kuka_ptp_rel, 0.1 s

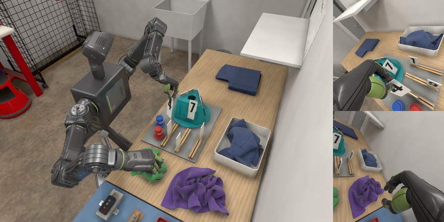R joints 85 63 -36 80 99 -90 -20, 506 -376 321, 20 16 -97, 74 62 26, 21, tips 15 29 124, 23 65 125, 6 65 125, -10 40 66, -22 40 59. L joints 143 17 -109 105 110 -93 130, 407 51 275, 5 -16 -99, -64 -76 9, 0, tips 16 -40 123, 24 -51 126, 7 -51 125, -10 -41 57, -22 -41 51. Torso joints 370. Base. Camera 749 -730 1020, -31 64 -70, 92 40 -4

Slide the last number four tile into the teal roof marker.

R: PTP_REL {A1 0.37, A2 -0.18, A3 -0.05, A4 -0.26, A5 -0.09, A6 -0.26, A7 0.02}
R: GRIP(20.7)
L: PTP_REL {A1 0.88, A2 2.42, A3 -1.85, A4 0.94, A5 0.48, A6 -1.42, A7 3.23}
L: SET_ring({ring_x -0.9, ring_y -0.7, ring_z -0.5})
SET_torso({t1 -1.8})
